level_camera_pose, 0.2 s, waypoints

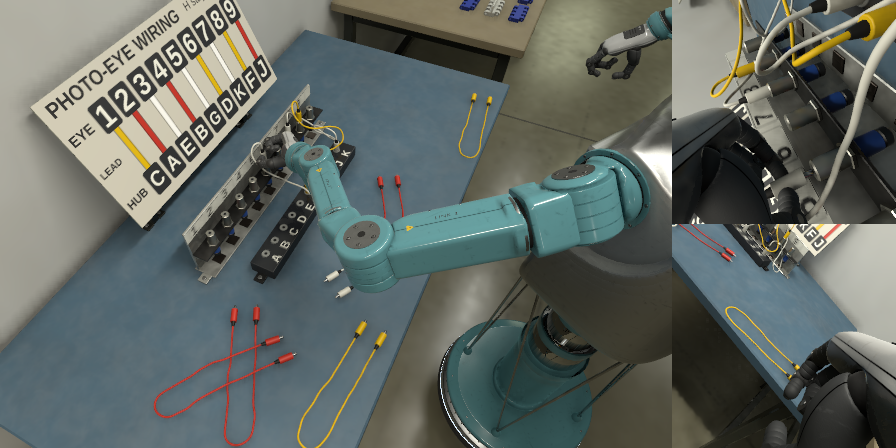R 657 716 980, 0 100 0, -97 0 25, 14, tips 17 26 106, 17 67 108, 6 44 74. L -183 779 782, -89 43 17, -19 -1 -98, 2, tips 17 -34 106, 19 -57 108, 6 -46 62. Base. Camera 909, 0 80 60, 100 0 0
R664679495500600500403500525014t500500500i500500500m500500500 L454695445411543517481499402002t500500500i500500500m500500500 B500500500

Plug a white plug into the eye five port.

Ri500499500m500500499 L454696445411543517481499402000t501490496i502510494m500500499
